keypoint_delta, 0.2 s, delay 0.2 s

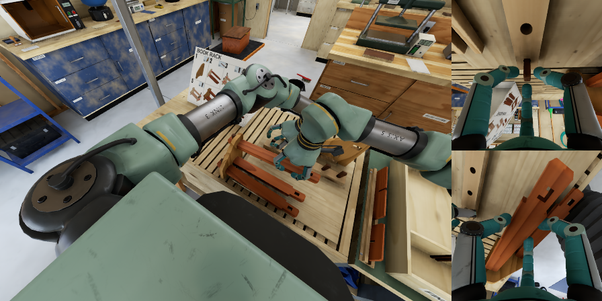R 215 453 256, 4 100 6, -59 7 -81, 41, tips 0 -35 147, 20 15 144, -20 15 144. L 217 544 457, -42 86 30, -15 26 -95, 27, tips 0 21 146, 19 -11 147, -19 -11 147. Base. Camera 612, 0 81 59, 100 0 0

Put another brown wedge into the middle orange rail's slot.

R500499500491501488508499512t500514496i498489497m499492499 L499500500503496513498504485t500493500i493504500m508504500 B500500500
